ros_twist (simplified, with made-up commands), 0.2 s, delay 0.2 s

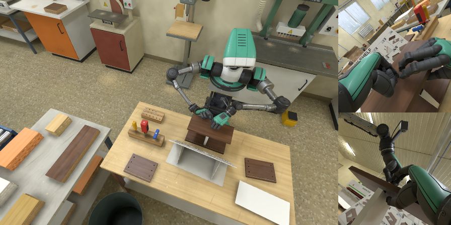R 546 -54 186, 77 62 -15, 3 21 98, 47, tips 15 15 124, 24 77 125, 6 77 125, -10 40 65, -21 39 58. L 588 -32 195, 24 -19 -95, -77 56 -30, 0, tips 21 -44 80, 17 -47 124, 6 -43 74, -10 -41 66, -22 -39 60. Base. Camera 1307 -121 1209, -57 -19 -80, -34 94 3

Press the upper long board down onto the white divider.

right_twist: {linear: {x: -0.028, y: -0.023, z: 0.003}, angular: {x: 0.00, y: 0.00, z: 0.00}}
right_gripper: {position: 0.046}
right_thumb: {thumb_x: 0.000, thumb_y: 0.000, thumb_z: 0.000}
right_index: {index_x: 0.000, index_y: 0.000, index_z: 0.000}
right_middle: {middle_x: 0.000, middle_y: 0.000, middle_z: 0.000}
right_ring: {ring_x: 0.000, ring_y: 0.000, ring_z: 0.000}
right_little: {little_x: 0.000, little_y: 0.000, little_z: 0.000}
left_twist: {linear: {x: 0.000, y: 0.000, z: 0.000}, angular: {x: 0.00, y: 0.00, z: 0.00}}
left_gripper: {position: 0.000}
left_thumb: {thumb_x: 0.000, thumb_y: 0.000, thumb_z: 0.000}
left_index: {index_x: 0.000, index_y: 0.000, index_z: 0.000}
left_middle: {middle_x: 0.000, middle_y: 0.000, middle_z: 0.000}
left_ring: {ring_x: 0.000, ring_y: 0.000, ring_z: 0.000}
left_little: {little_x: 0.000, little_y: 0.000, little_z: 0.000}
cmd_vel: {linear: {x: 0.000, y: 0.000}, angular: {z: 0.00}}
